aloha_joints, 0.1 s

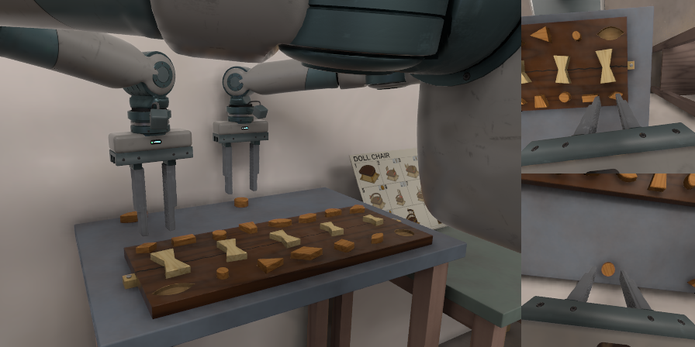R joints 86 -1 -96 46 91 -83 48, 751 29 49, 0 0 -100, 0 100 0, 56. L joints 99 52 -112 116 89 -74 69, 536 286 63, 0 0 -100, -11 99 0, 37. Torso joints 633. Base. Camera -144 419 318, 87 -43 -23, -44 -90 0
[1.732, 0.909, -1.955, 2.023, 1.549, -1.294, 1.206, 0.29, 1.503, -0.022, -1.671, 0.808, 1.587, -1.446, 0.836, 0.44, 0.633, 0.000, 0.000, 0.000]

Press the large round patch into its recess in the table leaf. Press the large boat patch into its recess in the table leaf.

[1.716, 0.815, -1.936, 1.781, 1.611, -1.290, 1.059, 0.60, 1.506, -0.021, -1.670, 0.810, 1.589, -1.449, 0.837, 0.44, 0.632, 0.000, 0.000, 0.000]
